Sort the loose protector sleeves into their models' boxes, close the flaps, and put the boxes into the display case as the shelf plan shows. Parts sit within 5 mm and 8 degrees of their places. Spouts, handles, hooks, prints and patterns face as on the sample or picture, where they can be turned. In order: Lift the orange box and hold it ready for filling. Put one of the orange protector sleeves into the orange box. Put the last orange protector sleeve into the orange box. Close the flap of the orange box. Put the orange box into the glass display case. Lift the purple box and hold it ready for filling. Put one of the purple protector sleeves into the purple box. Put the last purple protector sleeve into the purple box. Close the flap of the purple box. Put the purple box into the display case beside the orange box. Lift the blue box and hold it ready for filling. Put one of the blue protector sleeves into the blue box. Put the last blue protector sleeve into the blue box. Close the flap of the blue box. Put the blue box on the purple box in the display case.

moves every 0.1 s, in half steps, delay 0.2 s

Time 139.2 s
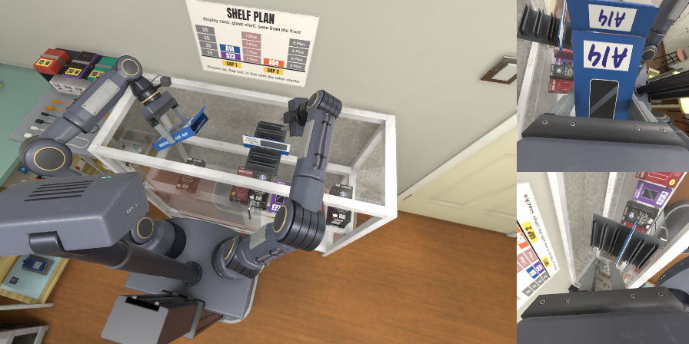C564 R526670380463585539503543410023e526628282 L439667369551575458471469409091e369631326

R543528478469516514500 L499498497
R541526477469514514500e526520538 L498498496501500498500
R538524478470514513500e527522537
R532520481474512513500
R521512487482508508500
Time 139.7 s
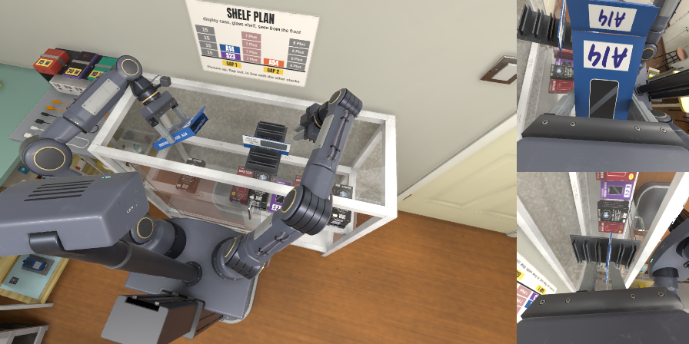C564 R538677375455587518486513402023e531632291 L439667369551575458471470409091e369631326

R512506491489504503500
R504502493495502501500
hold
hold
hold
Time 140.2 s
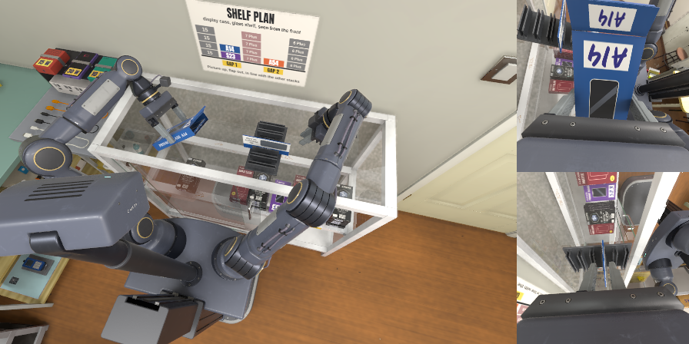C564 R542680372451587510480500402023e535635297 L439667369551575458471470409091e369630326

R491506499500502500500
R481514501
R469524501502504501500
R461532500503506499500
R460536502501506498500
R466536503500504500500
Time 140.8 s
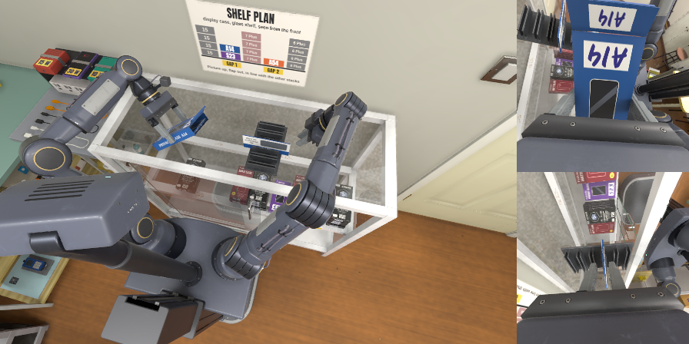C564 R539683373451586511478500402023e534634295 L439667369551575458471469409091e369630326

R476534502
R481530501
R486522501
R490514501
R496506500
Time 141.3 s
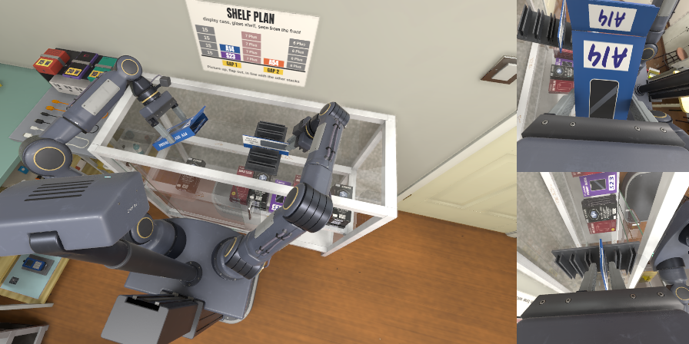C564 R531693374451586513475500403023e532633293 L439667369551575458471469409091e369630326

hold
hold
R499500497500500500477
hold
hold
R499498497
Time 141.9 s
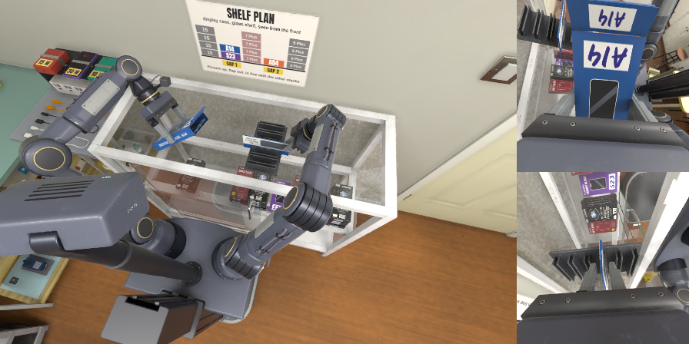C564 R530695374451586513475500403023e532633294 L439667369551575458471469409091e369630326

hold
hold
R499488497
R502472497
R504448498
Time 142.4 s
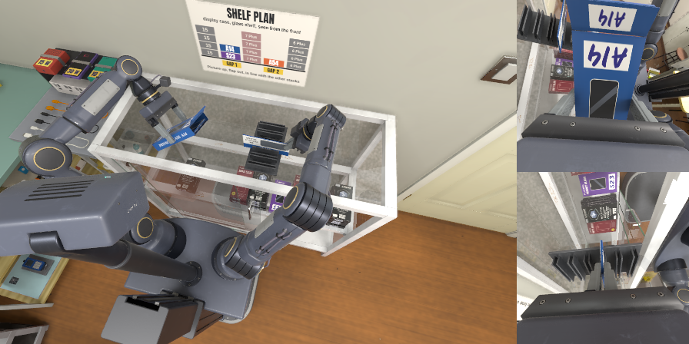C564 R530695374451586513475500403005e532633294 L439667369551575458471469409091e369630326

R506422497
R506408494504498498500
R501408491507496495500
R490418490515492490500
R479430488521488487500
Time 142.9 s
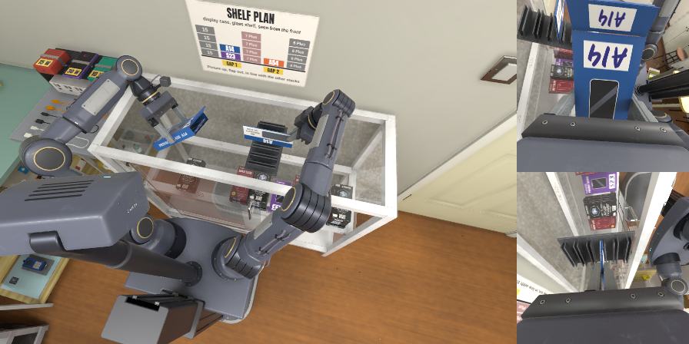C564 R531678374453587514476502403005e531632293 L439667369551575458471469409091e369630326

R472440484528486484500
R471444483529484482500
R470446485529484482500
R470446487529484482500
R470446485531484483500
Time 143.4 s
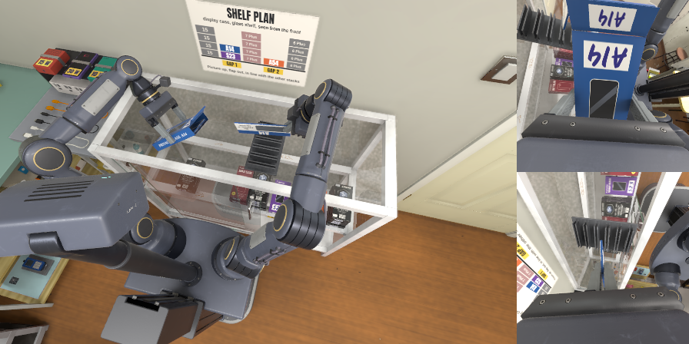C564 R525660371462588528490526404005e526628282 L439667369551575458471469409091e369630326

R470444485532486481500
R470444485530486480500
R470442485530484480500
R470444485529484482500
R468442484531484483500
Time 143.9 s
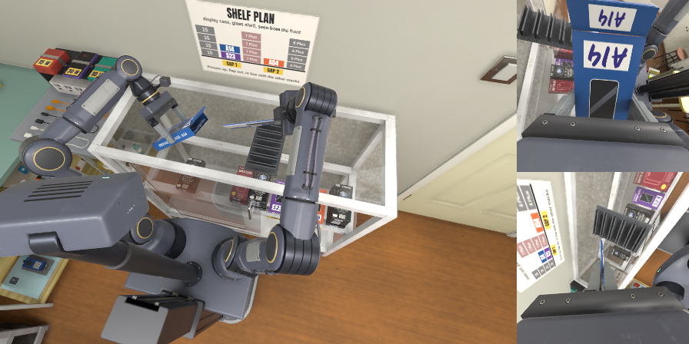C564 R517646367473584548509552415005e522626269 L439667369551575458471469409091e369631326

R468444484529484482500
R468442484530484480500
R470442485530484480500
R467440485532484481500
R468444484529484482500
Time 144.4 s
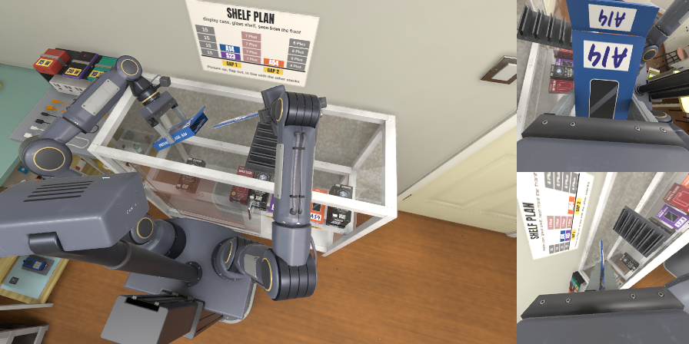C564 R509631364478572565531569435005e519627258 L439667369551575458471469409091e369631326

R471450483525486484500
R477458487520490489500
R486474492513494494500
R493488496506496497500
R497494498
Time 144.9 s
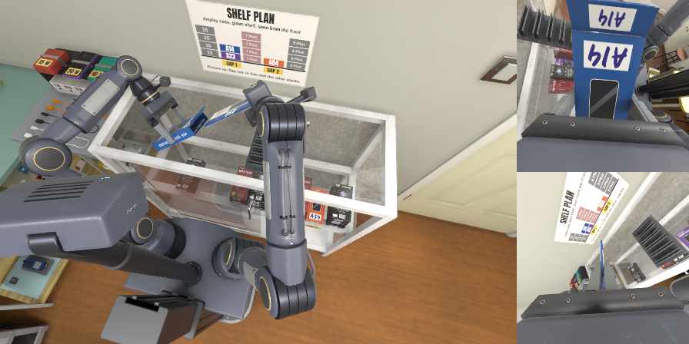C564 R502618361479559578548575456005e519629252 L439667369551575458471469409091e369631326

hold
hold
hold
R492506498500498500500
R483512502499496502500
R473522507496494502500
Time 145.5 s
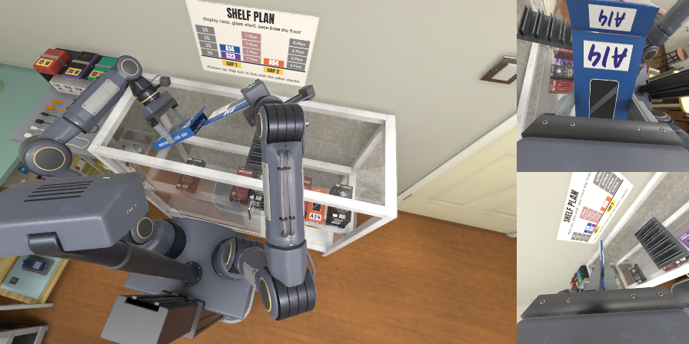C564 R501617361478558578550576458005e519629251 L439667369551575458471469409091e369631326

R468530512494492503500
R469530514495494504500
R476524514498496503500
R482518511
R487514511500498500500
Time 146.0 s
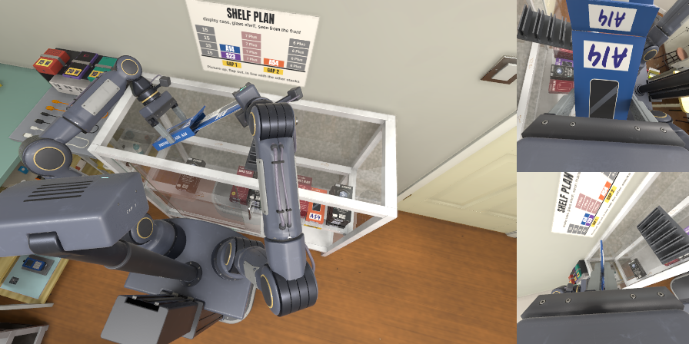C564 R494624364473560575550576458005e519628253 L439667369551575458471469409091e369631326

R490512510
R490512510
R486510501501504498500
R481508493504506498500
R473510482507508495500
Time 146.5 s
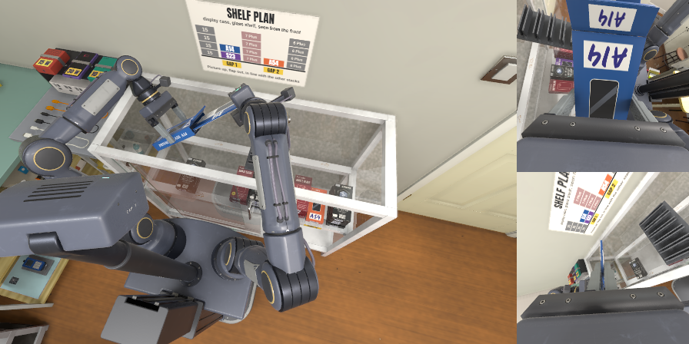C564 R491628368472560575550575458005e520628255 L439667369551575458471469409091e369631326

R463512476508510493500
R448520474508512493500
R439530478506512494500
R432542486505508496500
R426550492
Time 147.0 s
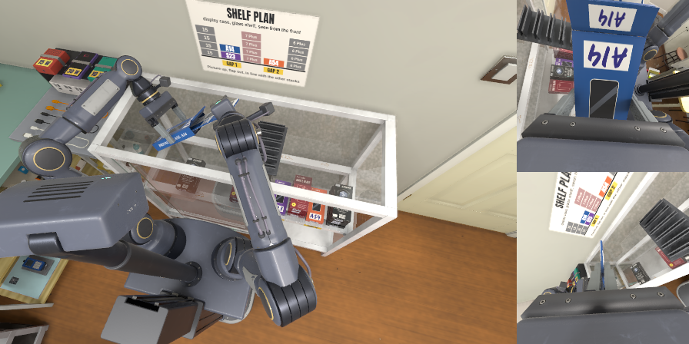C564 R481633363482557580550576458005e519629249 L439667369551575458471470409091e369631326

R426554496
R436548500
R449538500
R466524499500500500500
R483510497
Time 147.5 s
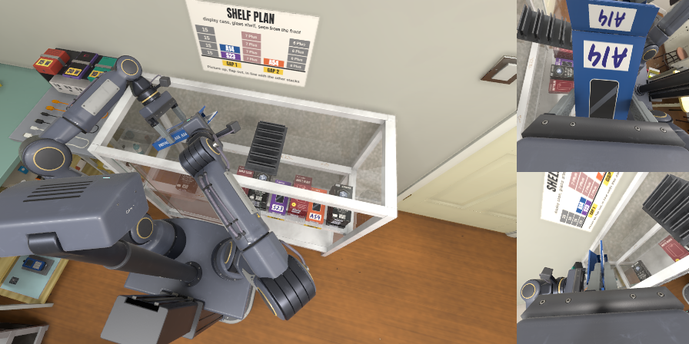C564 R463646363485556582550575458005e518628252 L438667369551575458471470409091e369631326

R492504498500500500510
R498500496500500500508
hold
hold
hold
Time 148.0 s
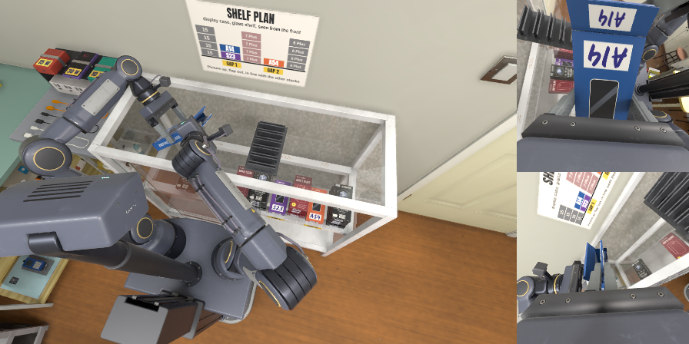C564 R459648363485556582550575458005e519627256 L439667369551575458471470409091e369631326

hold
R504498498
R513492498
R524482495
R536470493500498500500 L502498497499500497500
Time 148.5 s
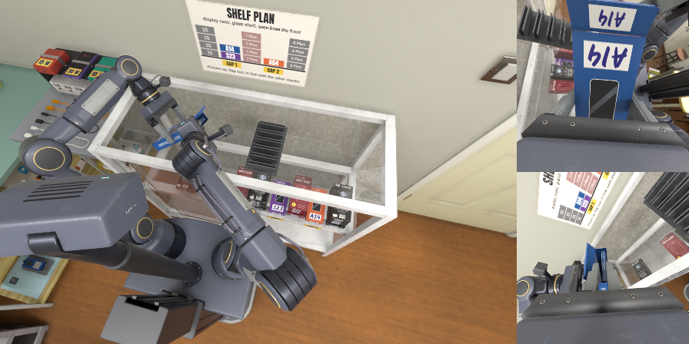C564 R460648363485556582550575458013e519627256 L438667369551575458471469409091e369631326

R542460495496494500536 L506500497500502496500
R530458496489488498500 L512502495502502489500
R511464502486482496500 L519502495503504483500
R492470507481476496500 L525502493504506477500
R480472507477472496500 L530502492505506475500
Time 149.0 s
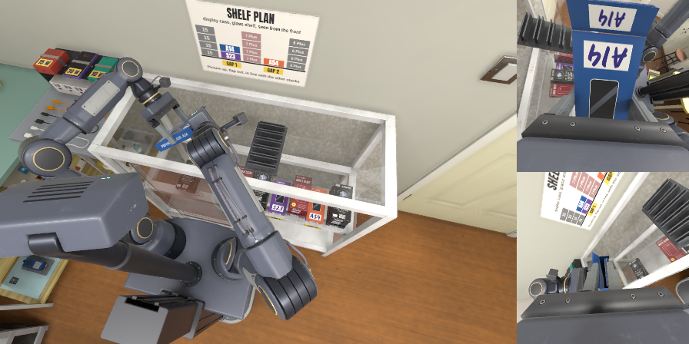C564 R468639362480560578554573457022e519628253 L440667369555572458468472410091e369631326

R471476506473472494500 L530504492506506473500
R469478505471474495500 L528504491506506473500
R469482505471476495500 L527502493504506472500
R469484505471478495500 L527502493504506472500
R467486504470478496500 L528502491504506472500
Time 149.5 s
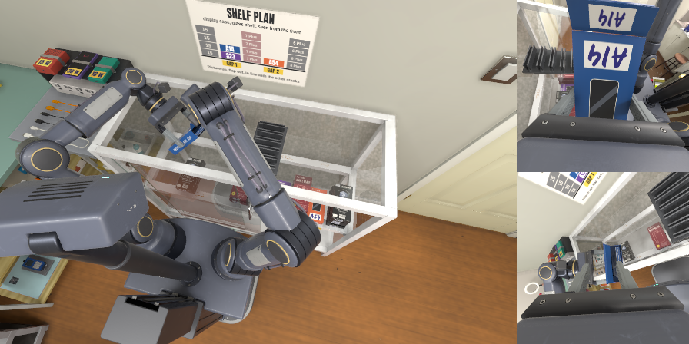C564 R462632364467577555567560456049e522626275 L448669367568560457458484411091e368631325

R467490504470480496500 L527502490505506475500
R475494504474486497500 L521502491505506480500
R480496502480490498500 L516500493503504483500
R489496498488494500500 L510498494502502489500
R495498497496496500500 L505498496
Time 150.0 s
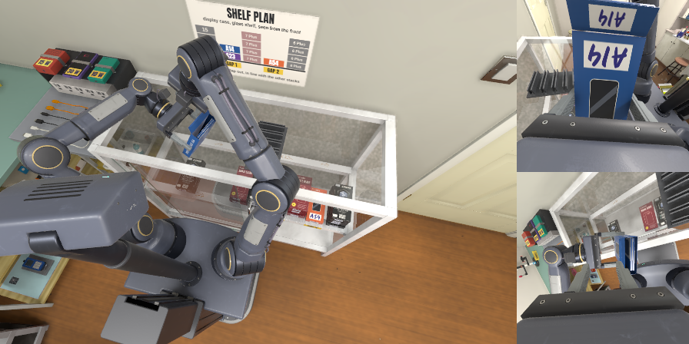C564 R454630366462589527577546455049e515629303 L455669366577545455450498413091e367632327

hold
R501498498500500500500 L502500497
R501498498
hold
hold
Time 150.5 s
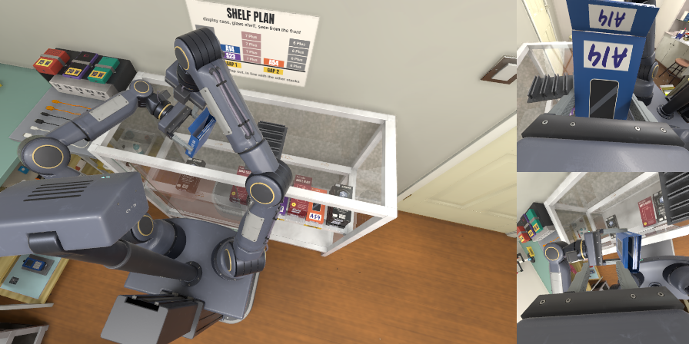C564 R453630367462590523578544455049e511630308 L456670365578543455450500413091e366632327

hold
R502498497
R503500495 L502498497
hold
R502498497
L499498497
hold
R498504499
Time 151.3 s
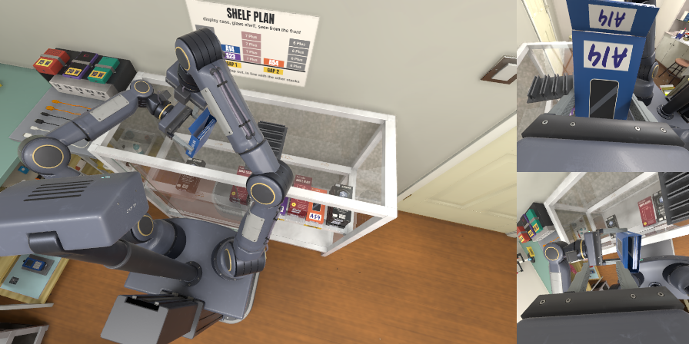C564 R454630366462590523578544455049e511630307 L456669365578543455450500413091e366632328

R496510500498502499500
R492522502
R487534506
R494536503499500502500
R505532496
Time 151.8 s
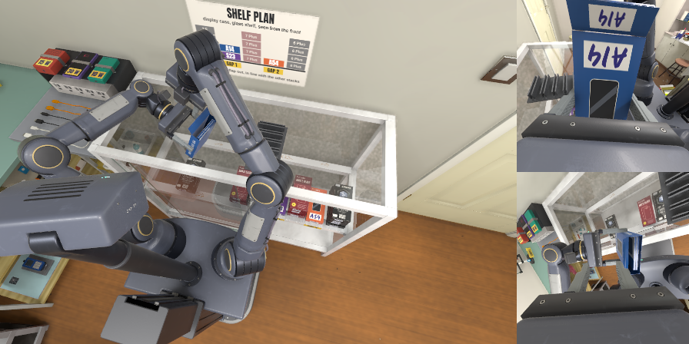C564 R452632367463590522578543454049e512630307 L456669365578543455450500413091e366632327

R520524486
R534520478e535500467
R543518474
R547522471
R538524474
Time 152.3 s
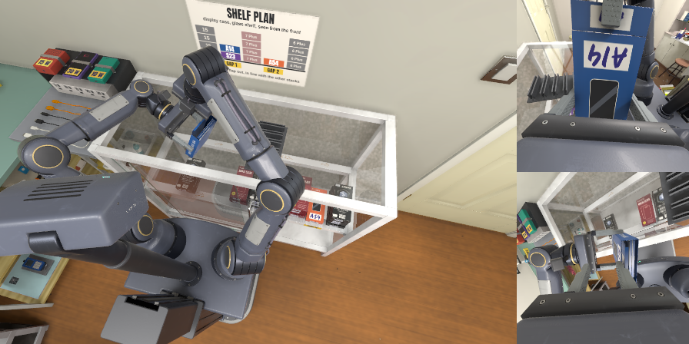C564 R455640366462590522577544454048e519630302 L456670365578543455450500413091e367632327

R528528479
R513532489
R499532497
R491528504
R491522504
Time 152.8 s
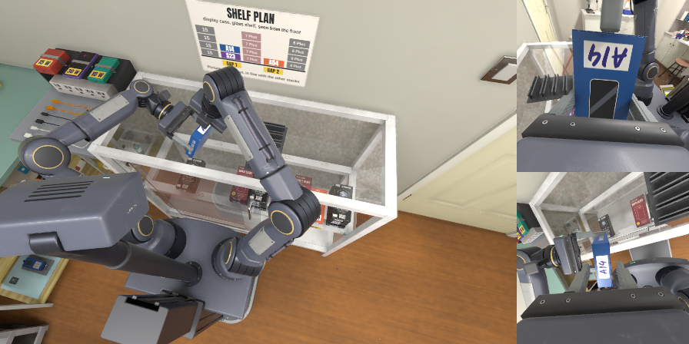C564 R463648361462590522577544454049e525628289 L456669365578543455450500413091e366632327

R493514500
hold
R499500497
R501498498500500500476
hold
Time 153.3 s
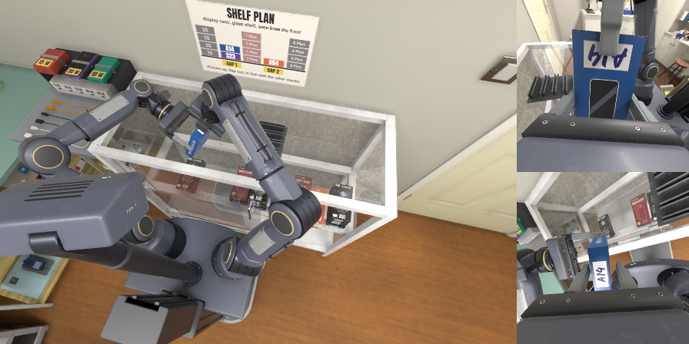C564 R462653362462590522577544454049e525628289 L456669365578543455450500413091e366632328

hold
hold
hold
hold
hold
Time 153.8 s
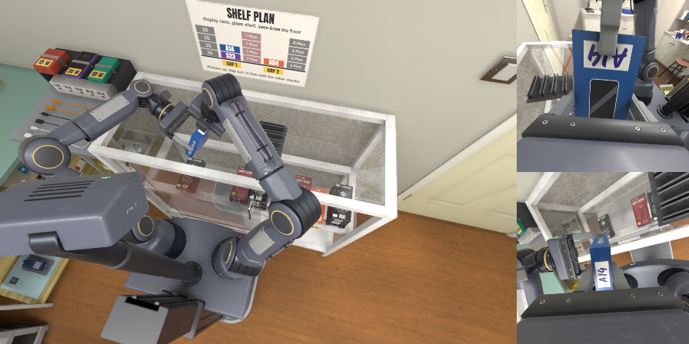C564 R461653362462590522577544454030e525629289 L456670365578543455450500413092e367632327

R500500496501500498493
R500500496501500498504
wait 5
L498498499498500499518
hold
hold
hold
hold
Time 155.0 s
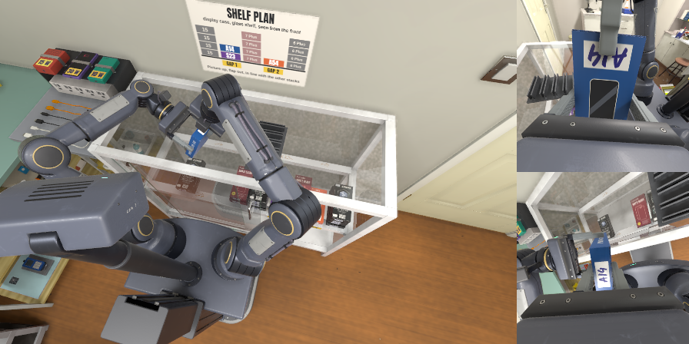C564 R461653362462590522577544454030e525628289 L456670365578543455450500414092e367632328

hold
L495494501
L482488508
R503500495497500501500 L462476517
R508502486495500501500 L441460526
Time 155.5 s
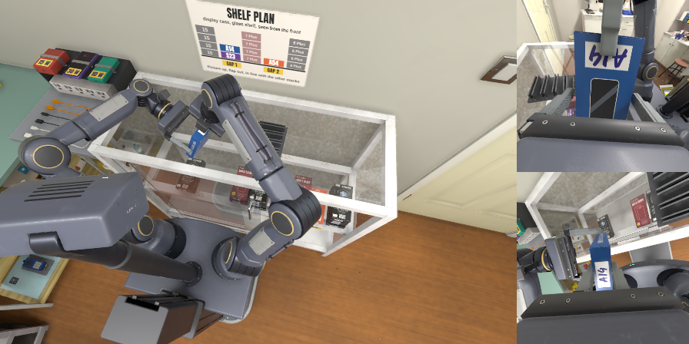C564 R462653362462590522578543454030e525628289 L455669366578543455450500414110e366632328

R519510467491500504500 L428446528
R533520443484500507500 L421434524
R548528426478500510500 L431434516
R560534417477502512500 L443440511
R564538417480504514500 L462458506
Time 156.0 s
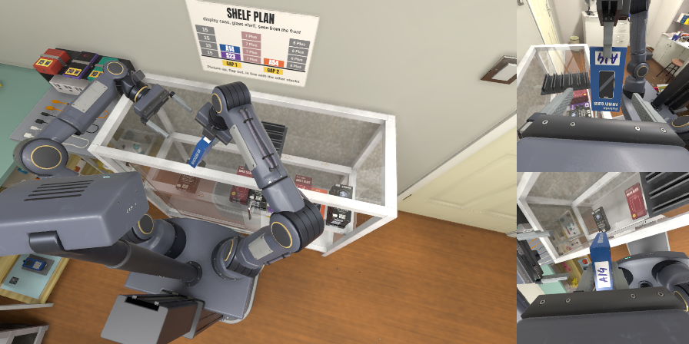C564 R467656354459590513576542450030e525628282 L438656373578543455450500413110e365633326

R566542418486508517500 L478476501
R567546421489510519500
R568546426493512519500 L499498497
R570548432495514520500
R572552435498518520500 L501498498
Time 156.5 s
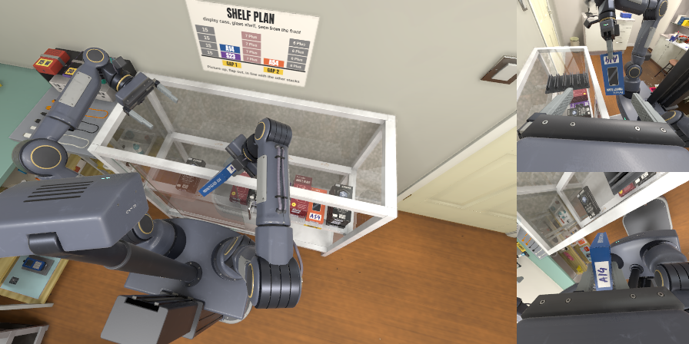C564 R484667333445584504565546440030e512626255 L430648375578543455450500413110e364633326

R573554438502520520500
R573556441505522519500
R571556444507524520500e468496500
R572558447508526518500
R573562450509528517500
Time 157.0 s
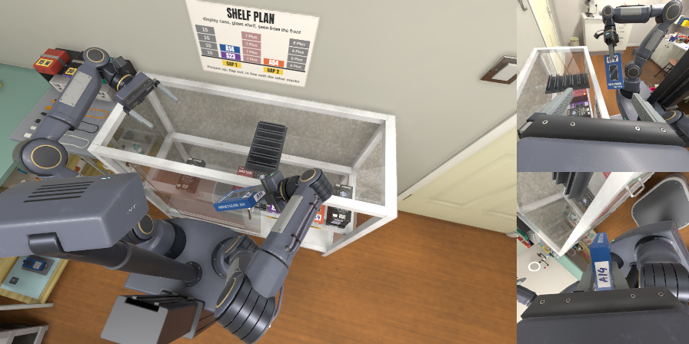C564 R502681317432571518543558431030e499628243 L431648375578543454450500414110e364633327

R573566450509528517500
R572568451509530517500
R571570453510530515500
R565574455509530512500
R561580454506532510500
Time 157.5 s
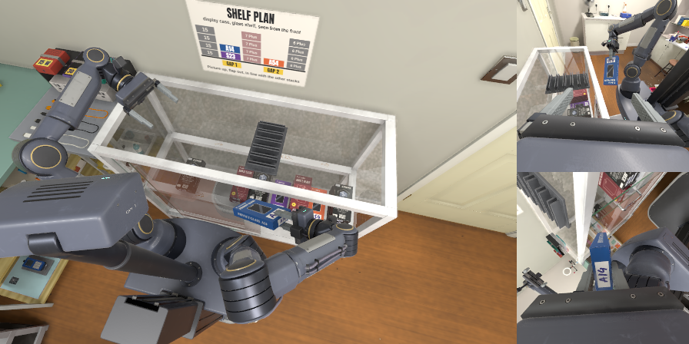C564 R521698304429555544512571430030e500625251 L431648375578543455450500414110e364633327

R557586454505532507500
R550590457506530506500
R540596459506530501500
R529600461505528499500
R518602464506524494500
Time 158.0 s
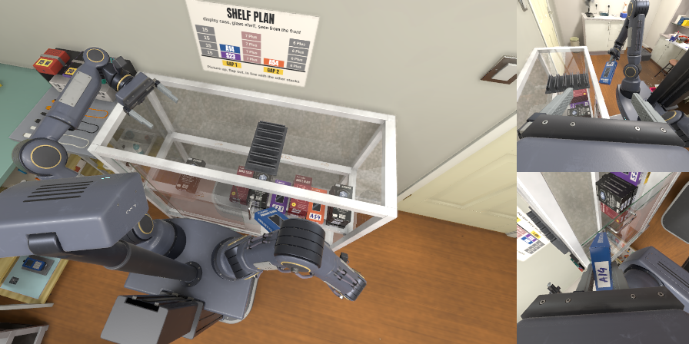C564 R536720293442545568486576437030e526628272 L431648375578543455450500413110e364633326

R508604470508522491500
R496606475509522489500
R488606481510520487500
R482602487511518485500
R475606490513516482500
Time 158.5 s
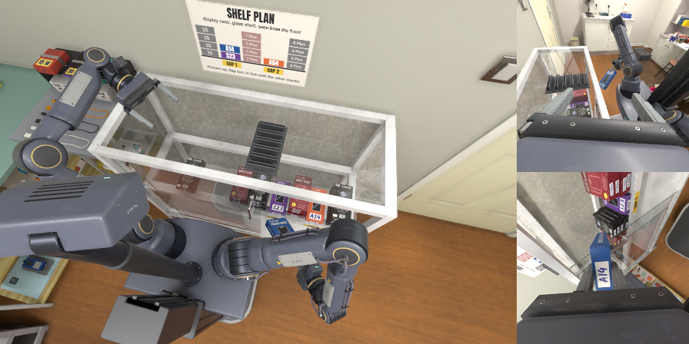C564 R539748285462543582478582447030e559653278 L431648375578543455450500413110e364633326

R473602494514516483500
R471602497519514483500
R467600502521514484500
R465600505522516482500
R464598507523516483500e483654430
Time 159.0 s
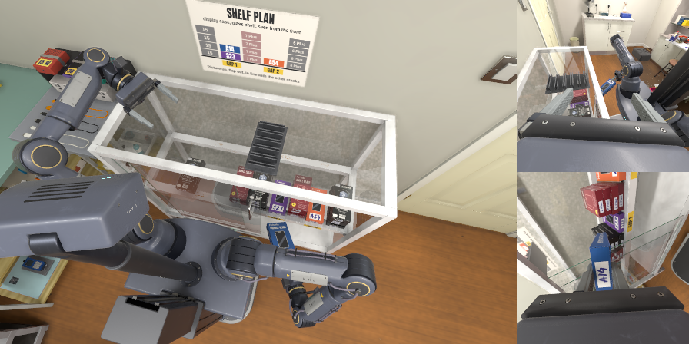C564 R533776284481534592484592463030e575687261 L431648375578543455450500414110e364633327

R465596508525514484500e469650443
R464594509527514485500e452646447
R466590510529514486500e439640453
R472572509525512489500
R477556508518508492500
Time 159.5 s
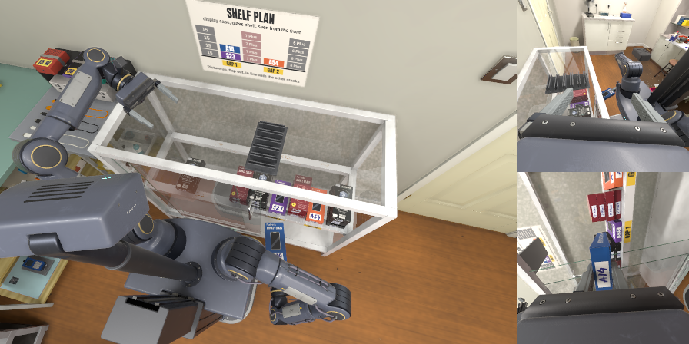C564 R524802287498512599495599488030e569727243 L431648375578543455450500414110e364633327

R486532504509504496500
R495512501504502498500
hold
hold
hold
